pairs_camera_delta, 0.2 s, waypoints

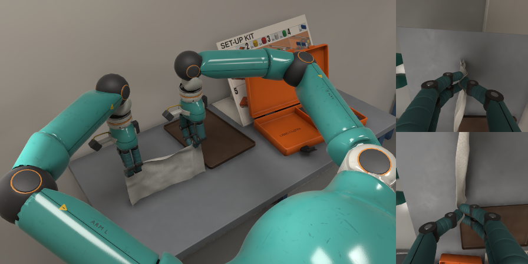R -11 27 1003, 5 80 59, -56 -47 68, 0, tips 0 -7 145, 12 4 147, -12 5 146. L -175 95 923, 5 80 60, -56 -47 68, 0, tips 0 5 146, 12 -6 147, -12 -5 147. Base. Camera 744, -5 -80 -60

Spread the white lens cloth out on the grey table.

R: position x=+20 y=+35 z=-8 rotation rx=+0.0 ry=+0.0 rz=+0.1 thumb thumb_x=+0 thumb_y=+30 thumb_z=-19 index index_x=+0 index_y=-24 index_z=-14 middle middle_x=+0 middle_y=-23 middle_z=-13 | L: position x=+20 y=+35 z=-8 rotation rx=+0.1 ry=+0.0 rz=-0.1 thumb thumb_x=+0 thumb_y=-31 thumb_z=-21 index index_x=+0 index_y=+25 index_z=-14 middle middle_x=+0 middle_y=+25 middle_z=-15 | base forward=+0 left=+0 turn_left=+0.0
